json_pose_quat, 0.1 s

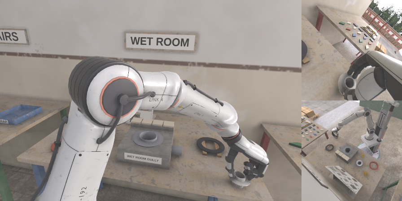R 652 -231 56, 0 -1 -100, 63 -78 1, 44, tips 22 34 177, 34 99 178, 9 99 178, -14 57 94, -30 55 84. Base. Camera 4 -256 548, 76 55 -35, 60 -80 3
{"arm": {"position": [0.652, -0.231, 0.056], "rotation": [0.004, 0.942, 0.335, -0.001], "gripper": 0.044, "thumb": [0.022, 0.034, 0.177], "index": [0.034, 0.099, 0.178], "middle": [0.009, 0.099, 0.178], "ring": [-0.014, 0.057, 0.094], "little": [-0.030, 0.055, 0.084]}, "base": [0.000, 0.000, 0.000]}

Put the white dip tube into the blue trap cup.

{"arm": {"gripper": 0.040, "thumb": [0.022, 0.037, 0.177], "index": [0.034, 0.095, 0.178], "middle": [0.009, 0.097, 0.178], "ring": [-0.014, 0.058, 0.093]}}
